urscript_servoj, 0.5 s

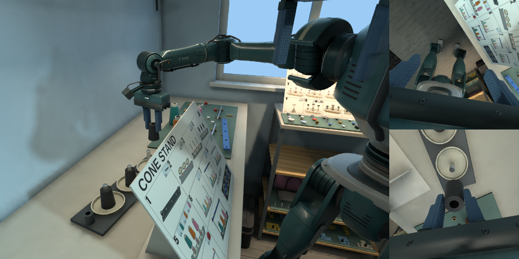R joints 78 77 -83 90 -94 86 -20, 434 -478 984, 0 -2 -100, 56 -83 1, 31. L joints 127 14 -89 93 -54 97 -98, 352 -9 1257, 0 0 -100, 0 -100 0, 110. Torso joints 458. Base. Camera 635 187 1295, -43 -80 -42, -89 46 3
servoj([1.3674, 1.3370, -1.4548, 1.5750, -1.6329, 1.4955, -0.3564]) # right
rq_move(182) # right
servoj([2.2135, 0.2374, -1.5563, 1.6232, -0.9343, 1.6925, -1.7106]) # left
rq_move(0) # left
set_torso([0.458])
set_base([0.000, 0.000, 0.0000])

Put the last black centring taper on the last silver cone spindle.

servoj([1.3427, 1.2439, -1.4631, 1.4849, -1.6394, 1.4708, -0.3532]) # right
rq_move(196) # right
servoj([2.2140, 0.2377, -1.5560, 1.6241, -0.9340, 1.6924, -1.7098]) # left
set_base([0.000, 0.000, -0.0003])
